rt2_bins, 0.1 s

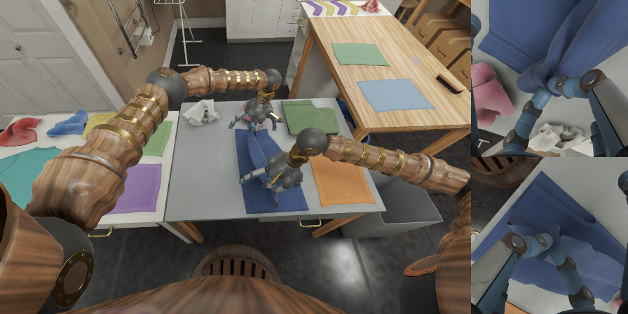R 432 -105 962, -4 26 -97, 99 13 0, 0, tips 0 -8 178, 116 0 177, 0 12 178, -115 0 177. L 762 -28 907, -2 17 -98, -99 -17 -1, 0, tips 0 11 175, 116 0 177, 1 -9 174, -115 0 177. Base. Head 5 58. Camera 107 3 1672, 52 5 -85, 9 -100 0

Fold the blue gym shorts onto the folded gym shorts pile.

0 129 123 121 128 128 128 255 128 128 128 128 128 128 128 128 128 128 128 128 129 124 125 128 128 128 255 128 128 128 128 128 128 128 128 128 128 128 128 128 128 128 128 128
